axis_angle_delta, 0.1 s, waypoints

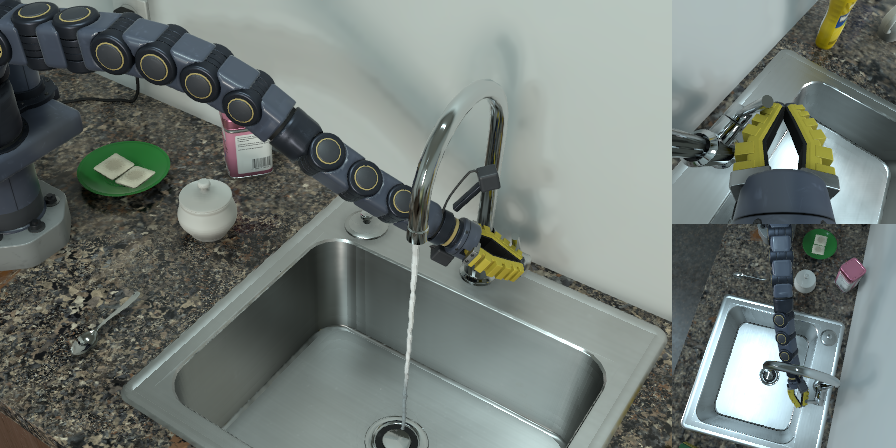R 684 262 1021, 75 43 -49, 49 -87 -2, 0. Camera 1000 -569 1819, -44 62 -65, 81 58 0

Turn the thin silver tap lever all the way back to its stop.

position: 0.3 1.7 0.9; rotation: 0.44 -0.50 0.75 3.4; gripper: 0.1
